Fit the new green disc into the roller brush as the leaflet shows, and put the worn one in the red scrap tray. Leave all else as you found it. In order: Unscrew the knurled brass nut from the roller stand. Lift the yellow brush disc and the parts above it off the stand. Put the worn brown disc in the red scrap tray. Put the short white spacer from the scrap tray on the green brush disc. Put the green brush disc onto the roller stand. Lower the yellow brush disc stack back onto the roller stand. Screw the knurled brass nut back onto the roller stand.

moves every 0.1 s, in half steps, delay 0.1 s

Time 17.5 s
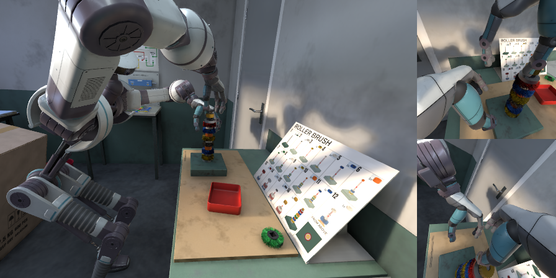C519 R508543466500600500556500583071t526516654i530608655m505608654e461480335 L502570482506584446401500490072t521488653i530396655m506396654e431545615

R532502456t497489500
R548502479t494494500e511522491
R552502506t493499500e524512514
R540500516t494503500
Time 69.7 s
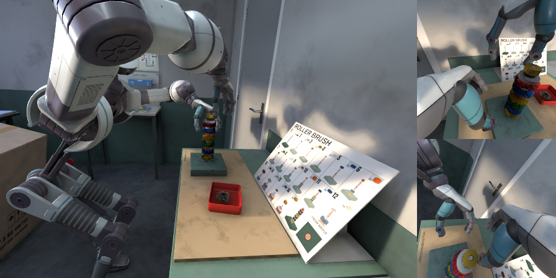C519 R518544460500600500556500583078t519510653i530608655m506608654e462484332 L503571481506584446401500490073t522489653i530396655m506395654e432545615

Rt502499500
Rt503502500
R498500497t504502501
R479500489t504502501
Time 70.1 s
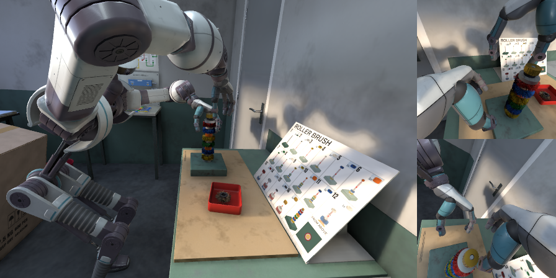C519 R518544460500600500556500583081t519507653i530608655m506608654e462484332 L503571482506584445401500489073t522489653i530396655m506395654e432545615

R460500487
R449500500
R450500522t507500500
R470498543t508502500
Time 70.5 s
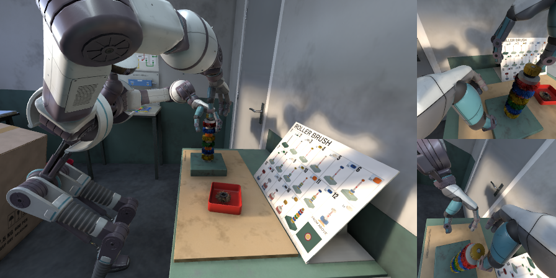C519 R510544459500600500556500583083t517505653i530608655m506608654e458483330 L503571481506584446401500490073t522489653i530396655m506395654e432545615

R495500554t507505500e523480542
R524502549t504508500
R544502532t500508500
R549502501t498505500
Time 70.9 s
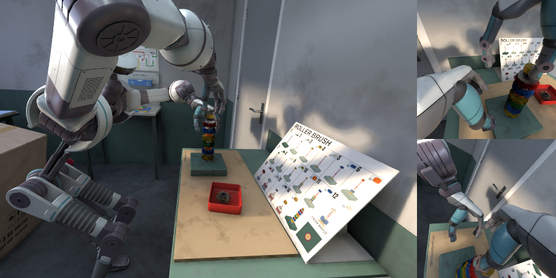C519 R511544469500600500556500583080t527508653i530608655m506608654e463480338 L503571482506584445401500489073t522489653i530396655m506395654e432545615

R544500476t495502500
R527500456t494499500
R506502448t493495500
R479504452t494490500
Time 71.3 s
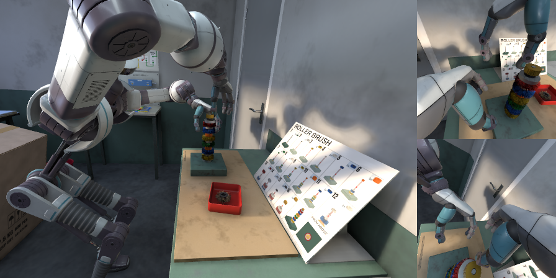C519 R518544464500600500556500583070t523518653i530608655m506608654e463483334 L503571482506584445401500489073t522489653i530396655m506395654e432545615

R457502467t498487500
R447500497t501488500
R450500522t504492500e494486506
R470500543t505497501e512482528
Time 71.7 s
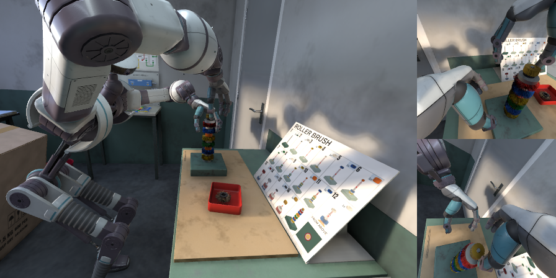C519 R510544459500600500556499583085t517503653i530608655m506608654e458483330 L503570481506584446401500490073t522489653i530396655m506395654e432545615

R496502551t505502501
R522502545t504506501
R542502531t502510501
R551502504t497512501
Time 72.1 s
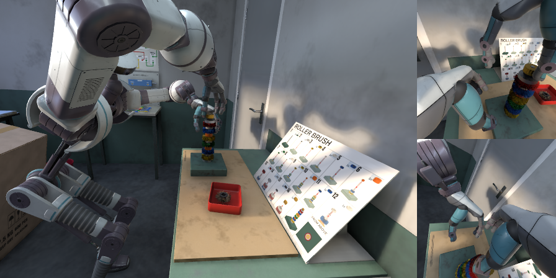C519 R510544468500600500556500583089t528498653i530608655m506608654e463480338 L503571482506584445401500489073t522489653i530396655m506395654e432545615

R550502478t493510500
R534504455t491506500
R509504444t489500499
R478504450t491494499
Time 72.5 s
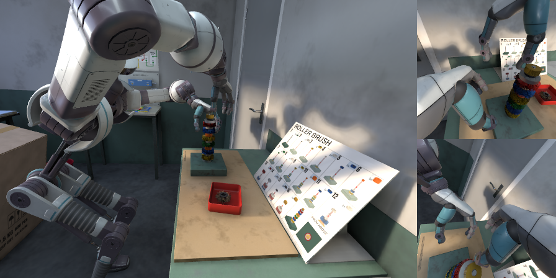C519 R518544464500600500557500582070t525518654i530608655m506608654e463483334 L503571482506584445401500489073t522489653i530396655m506395654e432545615

R456502468t494490499
R447500497t499490500e483500482
R450498522t503492500
R472500542t506496501
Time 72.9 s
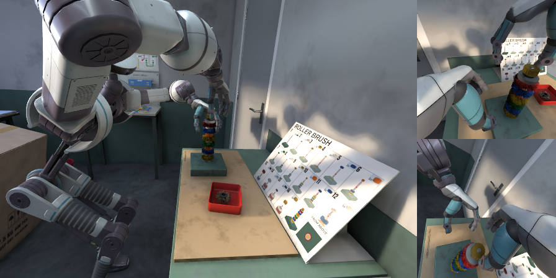C519 R510545459500600500556500583082t513506652i530608655m506608654e459484329 L503570481506584445401500490073t522489653i530396655m506395654e432545615

R495500554t508502501
R521500548t507507501
R543502533t503511501
R554502505t498512501
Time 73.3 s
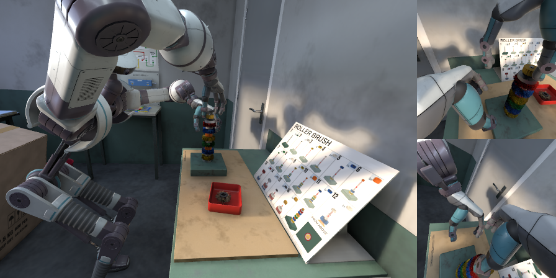C519 R510545468500600500556500583088t527500653i530608655m506608654e463480338 L503570482506584445401500489073t522489653i530396655m506395654e432545615

R551502477t494510500
R534504452
R510504443t490500499e484532454
R479502449t492494500e476526451
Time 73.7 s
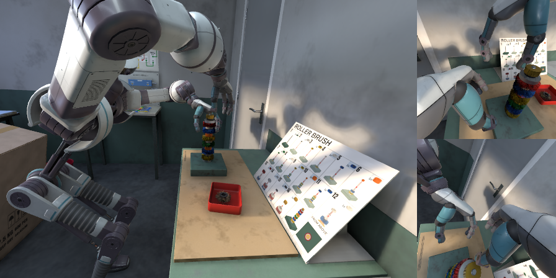C519 R518545464500600500557500582070t524517653i530608655m506608654e463484333 L503571482506584445401500489073t522489653i530396655m506395654e432545615

R455500466t496491500
R444498496t499493500
R450500525t502494500
R470502548t504497500
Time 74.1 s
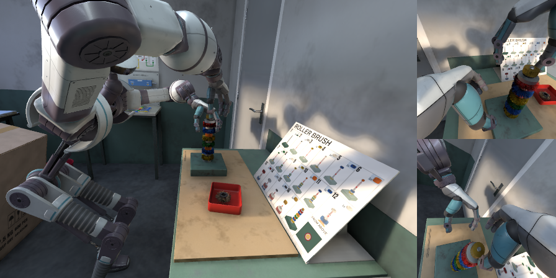C519 R511545458500600501556499583079t516509653i530608655m506608654e458485328 L503570481506584445401500490073t522489653i530396655m506395654e432545615

R495502559t505501500
R526500552t504505501
R548500534t501507501
R559502505t498508501e524516514
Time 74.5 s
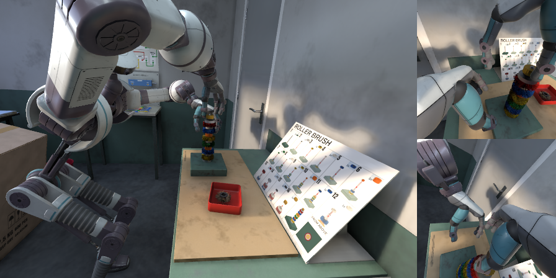C519 R510545469500600500556500583085t525503653i530608655m506608654e463479338 L503571482506584445401500489073t522489653i530396655m506395654e432545615

R556502476t494507500e513526490
R536504451t491504499e496532465
R512502442t492499499
R497500460t495496499
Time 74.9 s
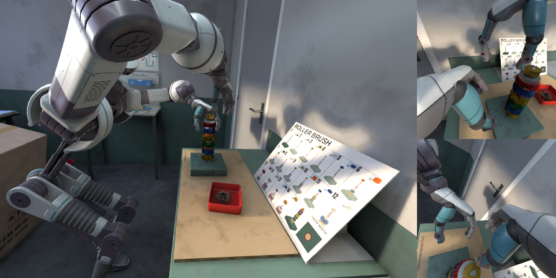C519 R518545465500600500556500583074t523514653i530608655m506608654e464483336 L503571482506584445401500489073t522489653i530396655m506395654e432545615

R496498486t499495500
Rt502497500
hold
Rt502499500
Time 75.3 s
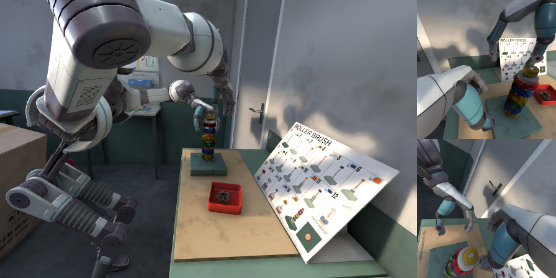C519 R518545460500600500556500583079t520509653i530608655m506608654e462485332 L503571482506584445401500489073t522489653i530396655m506395654e432545615

hold
R498498497
hold
R502500499
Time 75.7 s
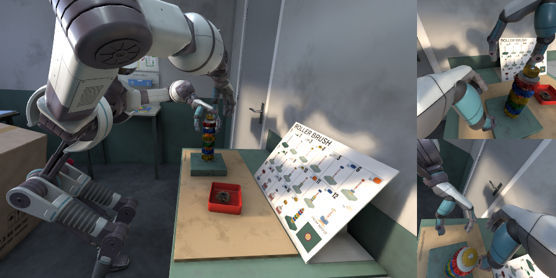C519 R518545460500600500556500583080t521508653i530608655m506608654e462485331 L503571482506584445401500489073t522489653i530396655m506395654e432545615

R502500499
hold
hold
R480500486
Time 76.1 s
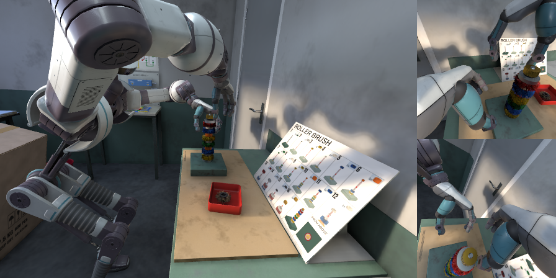C519 R518545460500600500556500583080t521508653i530608655m506608654e462485331 L503571482506584445401500489073t522489653i530396655m506395654e432545615

R458502472
R437502465
R432502468
R457500482
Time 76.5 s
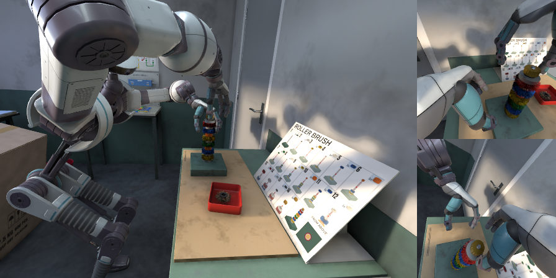C519 R509545454501600500556499583080t521508653i530608655m506608654e454486323 L503571482506584445401500490073t522489653i530396655m506395654e432545615

R485502495
R501502502
hold
hold
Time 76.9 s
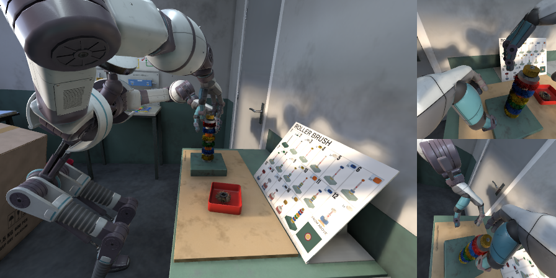C519 R505546453500600500556500583080t521508653i530608655m506608654e453487323 L503571482506584445401500489073t522489653i530396655m506395654e432545615

hold
hold
hold
R500500500
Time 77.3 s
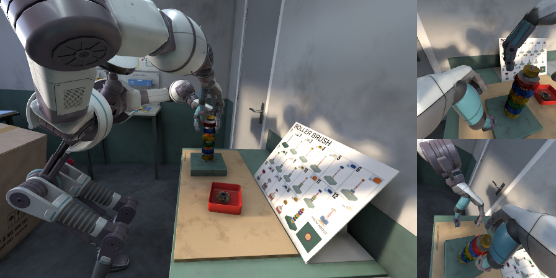C519 R505545453500600500556500583080t521508653i530608655m506608654e453486323 L503571482506584445401500489073t522489653i530396655m506395654e432545615

hold
hold
R498500501500494500500t500505500i500497500m500496500
R498500501500484500500t500508500i500494500m500493500
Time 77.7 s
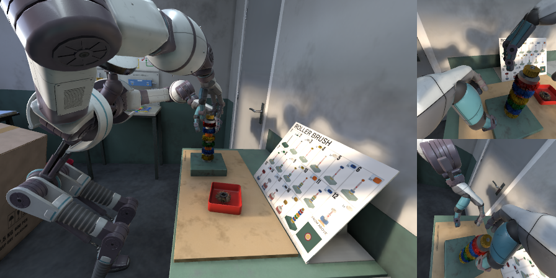C519 R505545453500600500555500584079t521509653i530608655m506608654e454487322 L503571482506584445401500489073t522489653i530396655m506395654e432545615

R500500500500462500500t500511500i500490500m500490500e524540493
R499500498500438500500t500512500i500489500m500489500
R501502497501446502500t500511500i500489500m500489500
R502500499501472502500t500509500i500489500m500489500
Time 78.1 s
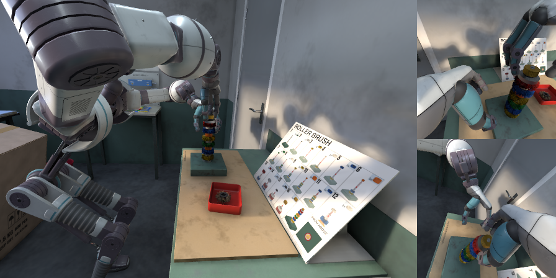C519 R504545453501600500527500596056t521520653i530597655m506597654e458493322 L503571482506584446401500489073t522489653i530396655m506395654e432545615

Rt500508500i500489500m500489500
Rt500508500i500489500m500489500
Rt500509500i500494500m500495500
Rt500502500i500495500m500496500
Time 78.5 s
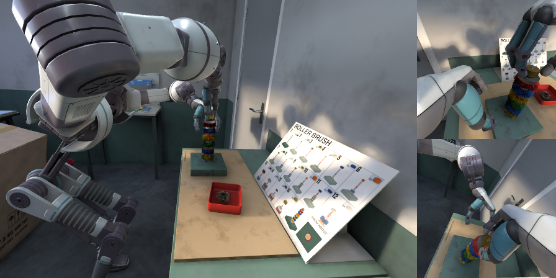C519 R504545453500600500521500598033t521530653i530584655m506583654e460496322 L503570482506584445401500489073t522489653i530396655m506395654e432545615

Rt500502500i500499500m501500500
Rt500501499i500496499m500499499
Rt501509498i500493498m500497499
Rt501515496i500489497m500494498
Rt502516496i500488496
Rt501516496i499487496m500494498
R500500500500520500500t501516496m500494498
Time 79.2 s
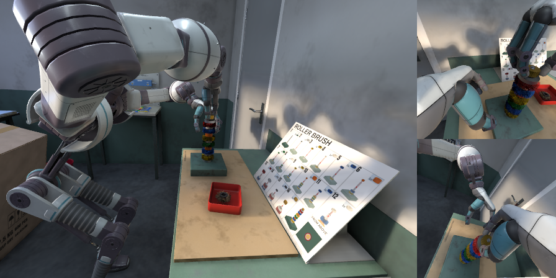C519 R505545453500600500521500598025t522535652i530580654m506581654e460496322 L503571482506584445401500489073t522489653i530396655m506395654e432545615

R500500500500548500500t501518495i499487496m500493498
R500500500500568500500t502520494i499486496e461442505
R503500501499576498500t503520494
R504500500499580498500m501492497e464422530
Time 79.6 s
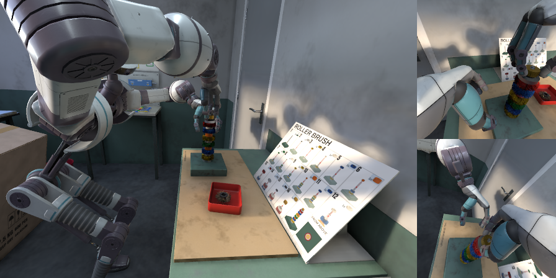C519 R504545453499600500553500585024t520536652i530579654m505582654e453485323 L503570482506584445401500489073t522489653i530396655m506395654e432545615

R503500498499580498500t504518495i499488496
R505500497499582498500t505516496i499489497
R503500498497586499500m500493498e479406578
R503500498497592499500t507515496i499490497e494416592
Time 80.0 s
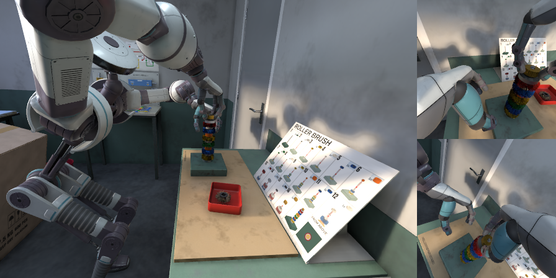C519 R505545454499600501590500543024t517536652i531579654m506581654e448468334 L503571482506584445401500489073t522489653i530396655m506395654e432545615

R503502498497600499500t509515497e532450593
R504502495496600498500t508513498i498492498m500493498e564488585
R503502494496566498500t506512498m501494498e555504558
Rt504511497i499493498m501495498
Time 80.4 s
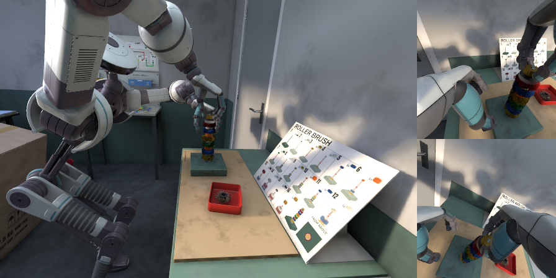C519 R506545454500600502597500478024t523536653i531578654m505581654e457464349 L503571482506584445401500489073t522489653i530396655m506395654e432545615

R498500492496506500500t501509498i499497499m500497499
R498502492498502501500t501507498i499499500
R498502492t500504499i499499500m500498499
R499502494498498501500t500501500i500498500m501499500e505510492 L500498500
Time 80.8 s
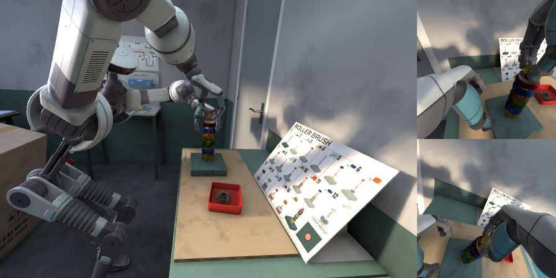C519 R506545454501600500596500472025t523535653i530579655m505581654e457463350 L503571482506584445401500489073t522489653i530396655m506395654e432545615

R498500497498496501500t499500500i501498499m501501500e513520490 L499496503
R498500497e517524485 L500492507
R498498497500496500500t499500500i500499499m500502500e513522487 L500488512
R499488498t499500499m500502500e506510490 L497482515
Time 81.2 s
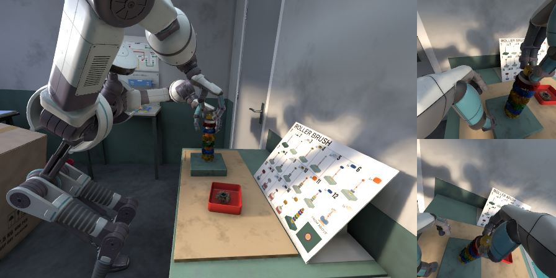C519 R506545453500600500597500474028t524533653i531580655m506581654e460468348 L503569483506584445401500489073t522489653i530396655m506395654e430544616

R497476499t499498499i499501499m500504500 L498480520
R498456497500496500500t498494499i499508499m500507500 L495474524
R500444488500494500500t498490500i499513500m500509500 L496474528
R503444470500490500500t498489501i499515501m499511501 L496474525
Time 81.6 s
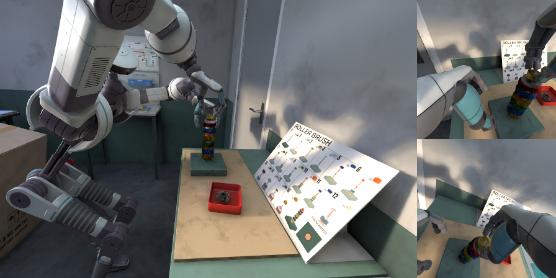C519 R505541453501600500597499476033t523530653i530582654m506586654e458467347 L503566487506584445401500489073t522489653i530396655m506395654e427543617

R505452450501482502500t499489501i500512501m499511500e470530434 L499478522
R508456428501474502500t500489500i500510500m500511500e464552407 L500482516
R511460412500468500500i500507500e452560396 L500486512
R508462412500468500500t500496500e443554404 L500490507
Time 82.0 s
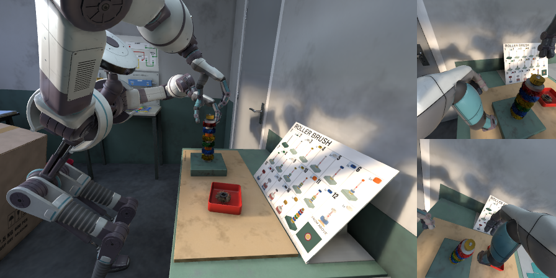C519 R507528441500600500600500491065t522515653i530600654m506601654e449475328 L502561492506584445401500489073t522489653i530396655m506395654e421541620

R506466424500472500500 L499492505
R506474448500480500500
R507486468500488500500
R504494486
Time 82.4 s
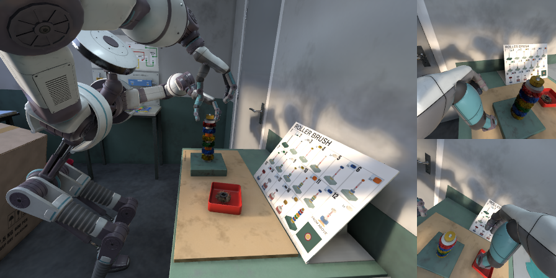C519 R508523428500600500600500508070t522513653i530603655m506603654e442482317 L502559492506584445401500489073t522489653i530396655m506395654e420541620

hold
hold
hold
hold
